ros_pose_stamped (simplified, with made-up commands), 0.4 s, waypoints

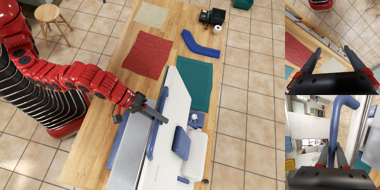R 473 -864 1449, 54 -71 -45, -32 32 -89, 22. L 654 168 1175, 0 0 -100, 0 100 0, 80. Camera 292 -1001 2096, 24 36 -90, 87 -49 3
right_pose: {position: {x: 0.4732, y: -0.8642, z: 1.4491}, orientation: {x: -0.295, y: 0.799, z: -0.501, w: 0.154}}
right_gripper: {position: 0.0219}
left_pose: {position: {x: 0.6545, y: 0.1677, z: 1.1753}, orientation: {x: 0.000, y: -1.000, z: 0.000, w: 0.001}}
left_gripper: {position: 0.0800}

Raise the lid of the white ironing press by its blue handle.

right_pose: {position: {x: 0.4760, y: -0.8663, z: 1.4530}, orientation: {x: -0.294, y: 0.794, z: -0.509, w: 0.155}}
right_gripper: {position: 0.0159}
left_pose: {position: {x: 0.6546, y: 0.1675, z: 1.1748}, orientation: {x: 0.000, y: -1.000, z: 0.001, w: 0.001}}
